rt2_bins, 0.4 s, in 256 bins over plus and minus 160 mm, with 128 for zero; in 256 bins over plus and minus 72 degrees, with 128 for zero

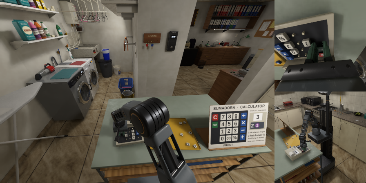R 440 240 53, -1 0 -100, -7 100 0, 18. Base. Camera 28 159 702, 82 -7 -57, -9 -100 0

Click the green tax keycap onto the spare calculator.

0 128 128 123 128 128 128 255 128 128 128
